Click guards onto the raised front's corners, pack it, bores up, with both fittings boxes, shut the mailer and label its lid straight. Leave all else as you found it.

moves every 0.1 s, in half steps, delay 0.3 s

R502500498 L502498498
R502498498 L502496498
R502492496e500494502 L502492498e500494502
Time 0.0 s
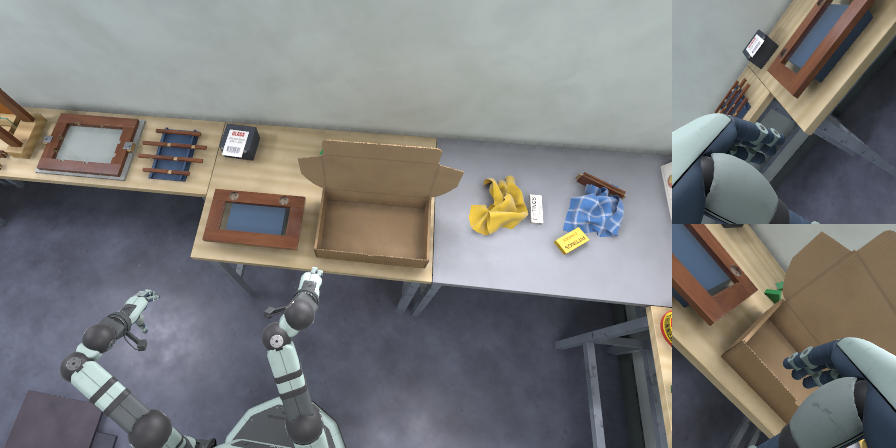C567 R468782318500600500515500599081t513490603i518589604m503590605r489590602e469770235 L353795306500600499485499401081t513510603i518411604m503411605r489410602e382760232

R500484496e500486502 L500484498e500486502
R500478496e500480502 L500478496e500478502
R502472498e500474502 L502472496e500474502
R502466498e502468502 L502466498e502468504
R502460498e500462504 L502458498e500462504
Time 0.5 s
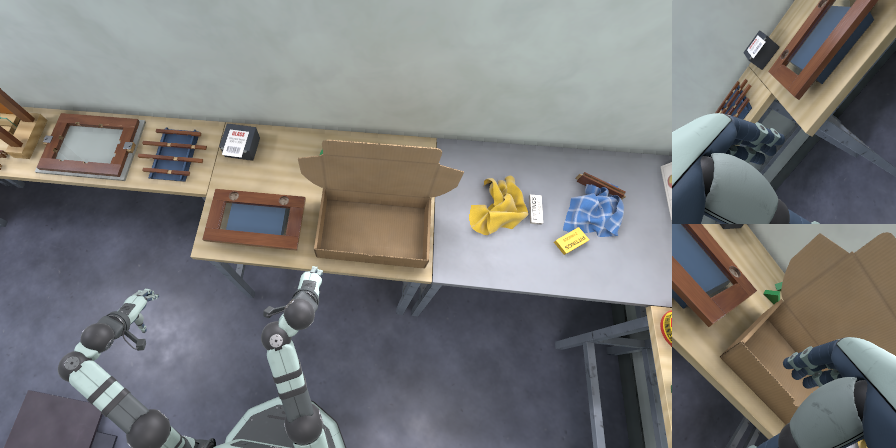C567 R468780318500600500515500599081t513490603i518589604m503590605r489590602e469769235 L353792306500600499485499401081t513510603i518411604m503411605r489410602e381759232

R502454498e498462504 L502452498e498458502
R502448498e496464506 L500448498e492458500
R502448496e496464506 L500448498e492458500
R500456496e498462504 L502456496e498460500
R502458498e500462502 L502456498e500460502
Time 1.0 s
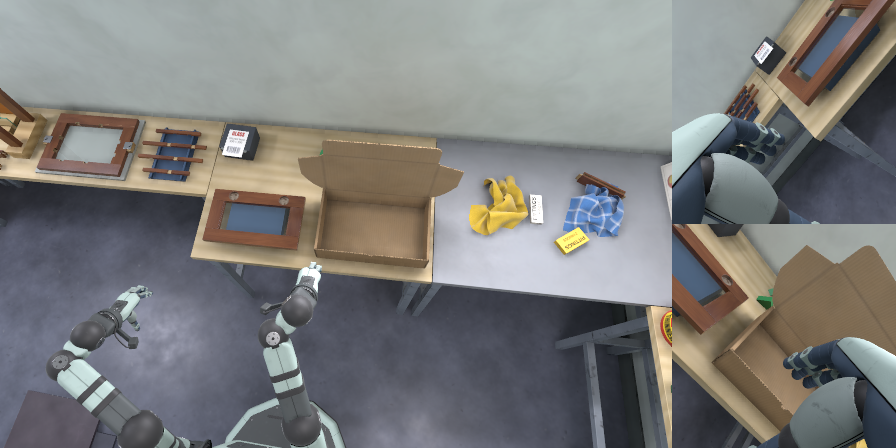C567 R468769318500600500515500599081t513490603i518589604m503590605r489590602e469760236 L353782306500600499485499401081t513510603i518411604m503411605r489410602e381750232

R502458498e500460502 L502456498e500460502
R502458498e500462504 L502458498e500460502
R502460496e502460502 L502460498e502460502
R502460496e502460502 L502458498e502460502
R502456498e500460504 L502456498e500458502
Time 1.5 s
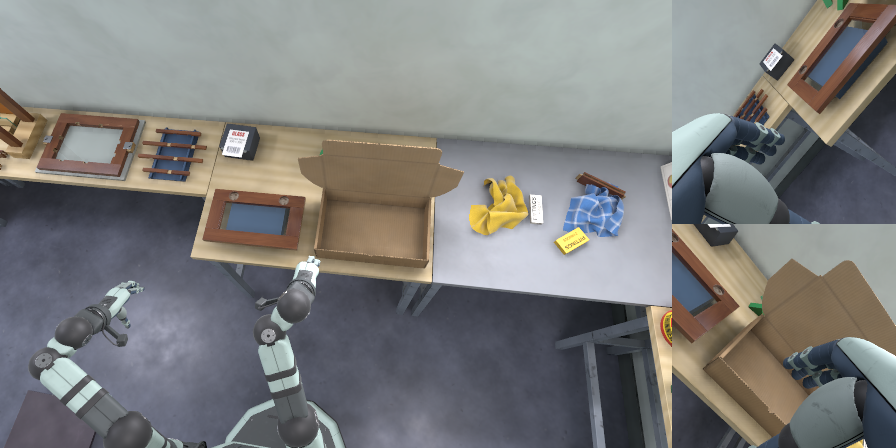C567 R468756318500600500515500599081t513490603i518589604m503590605r489590602e468747236 L353768306500600499485499401081t513510603i518411604m503411605r489410602e380736231

R502458498e500460504 L502458498e500458502
R502456496e500458502 L502456498e500458502
R502458496e502458502 L502456496e502460504
R502456496e500460502 L502456496e500460504
R502456498e500460504 L502456498e500460502
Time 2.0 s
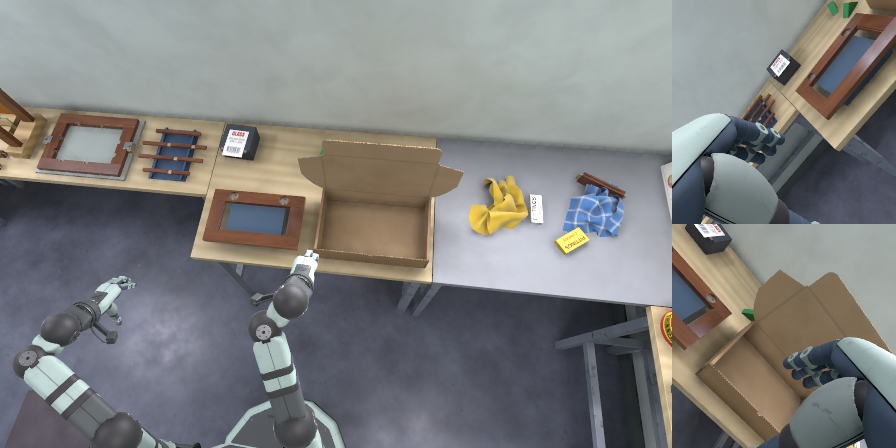C567 R468746318500600500515500599081t513490603i518589604m503590605r489590602e468738236 L353758307500600499485499401081t513510603i518411604m503411605r489410602e380727231

R502460498e500460504 L502458498e500460502
R502458498e500460504 L502456498e498458502
R502458496e500460502 L502456496e500460502
R502458496e500460502 L502458496e500460502
R502460496e500460502 L502458498e500460504
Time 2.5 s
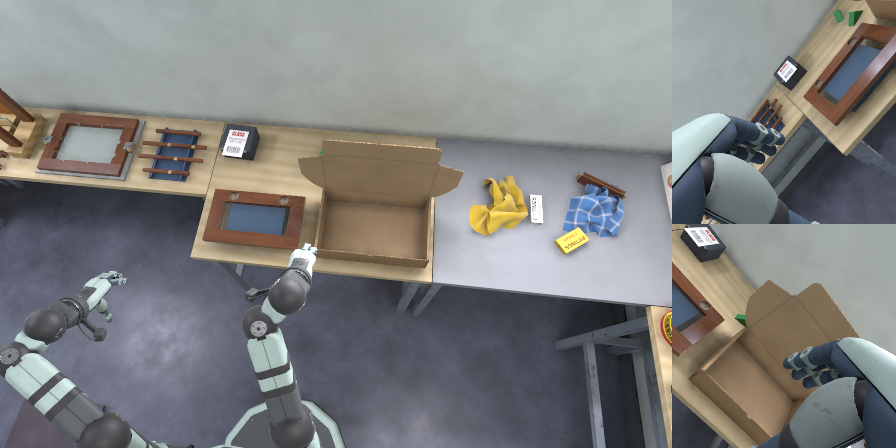C567 R468734318500600500515500599081t513490603i518589604m503590605r489590602e468726236 L353747306500600499485499401081t513510603i518411604m503411605r489410602e380715231

R502458496e500462504 L502456498e498460502
R502458496e500462504 L500458498e498460502
R502456498e500462504 L500456498e498460502
R502460498e500460502 L502458496e500460504
R502458496e500460502 L504458496e502460502
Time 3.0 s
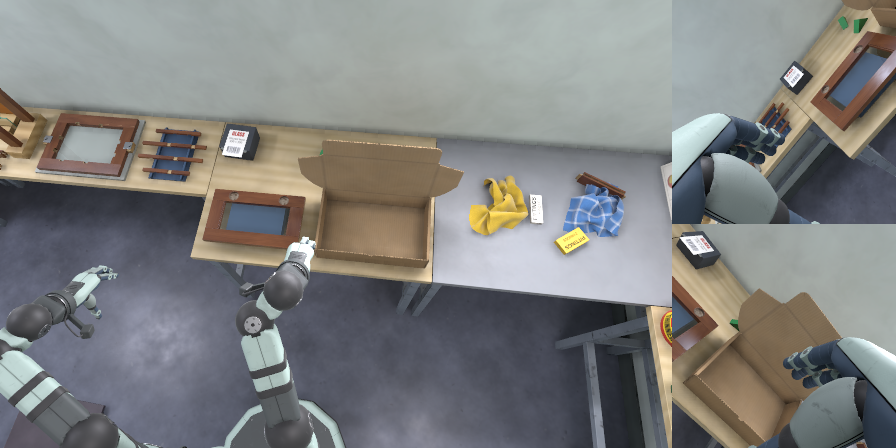C567 R468723318500600500515500599081t513490603i518589604m503590605r489590602e468715236 L353735306500600499485499401081t513510603i518411604m503411605r489410602e380704231

R502460496e500462502 L502460498e502460504
R502456496e500462504 L502456498e498460502
R502458496e500462504 L502456496e498460502
R502460496e500462504 L502456496e500460502
R502462496e502460502 L502460498e502460504
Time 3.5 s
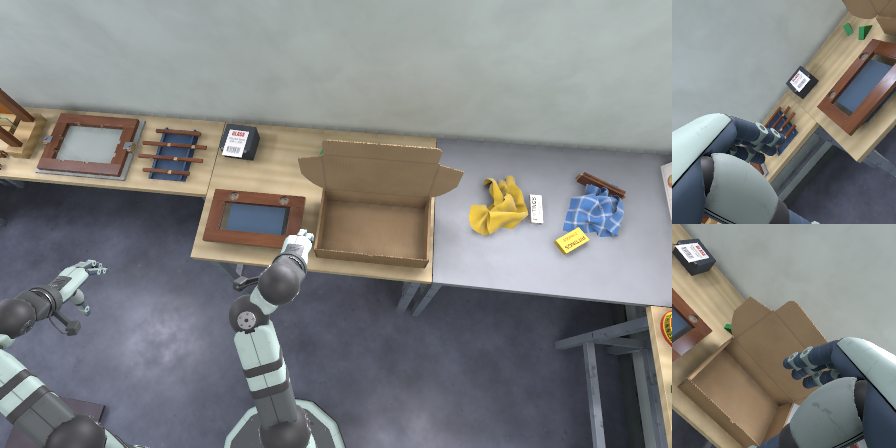C567 R468711318500600500515500599081t513490603i518589604m503590605r489590602e468701236 L353723307500600499485499401081t513510603i518411604m503411605r489410602e380691231

R502458498e500460502 L502458498e500458504
R502458496e500460502 L502458496e500458502
R502458496e500460504 L502458496e500460502
R502456496e500462504 L502456496e500460504
R502458496e500460504 L502456498e500460504
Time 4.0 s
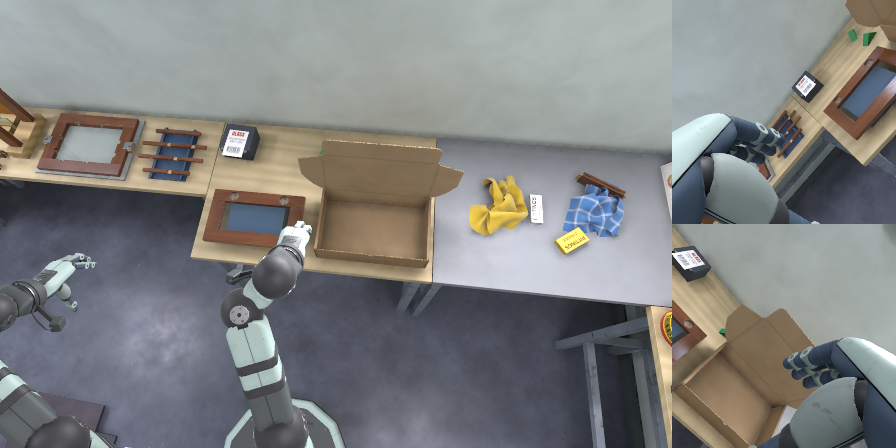C567 R468700318500600500515500599081t513490603i518589604m503590605r489590602e468690236 L353712306500600499485499401081t513510603i518411604m503411605r489410602e380679231

R502464496e504458502 L502462498e502460504
R504468496e506456500 L502468498e506460504
R504474496e506466500 L502474496e506468504
R502482496e502480502 L502480496e502480504
R502490496e500492504 L502488496e500492504
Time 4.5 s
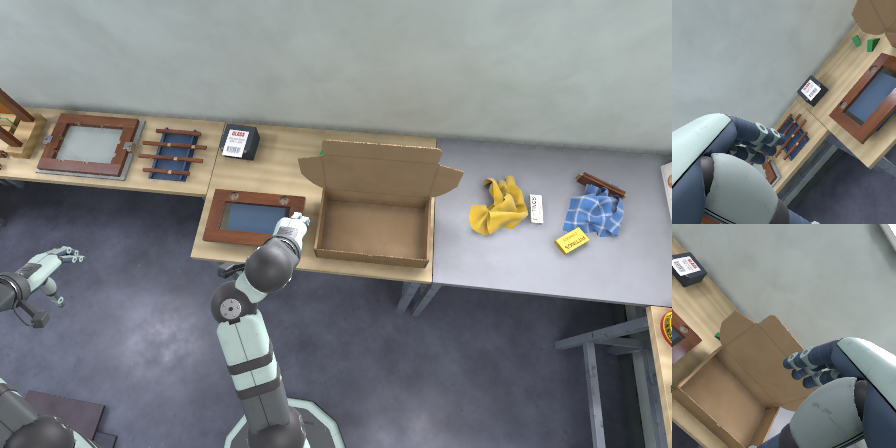C567 R468690318500600500515500599081t513490603i518589604m503590605r489590602e468681236 L353703307500600499485499401081t513510603i518411604m503411605r489410602e381670231

hold
hold
hold
R502498496
hold
Li501500500r500511501
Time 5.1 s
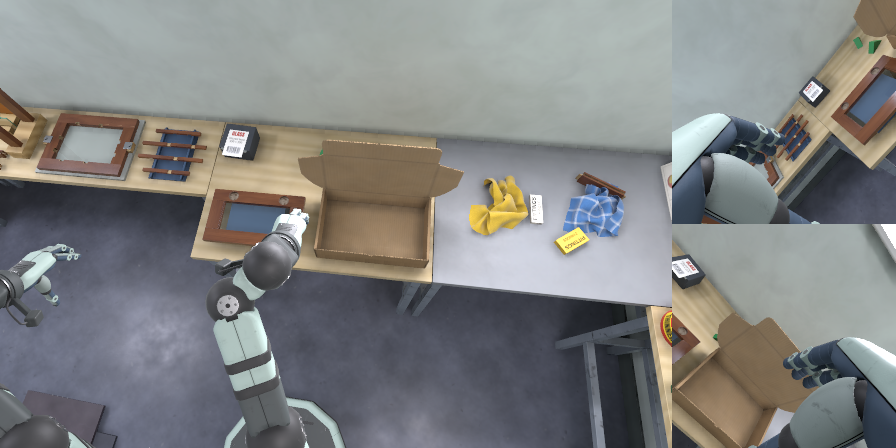C567 R468687318500600500515500599081t513490603i518589604m503590605r489590602e469675235 L353700306500600499485499401081t513510603i518411604m503411605r489410602e382665232

Lm501500500r500539494
Li502500500m502500500r501551474
Lr502540458
Lr502518462
hold
hold
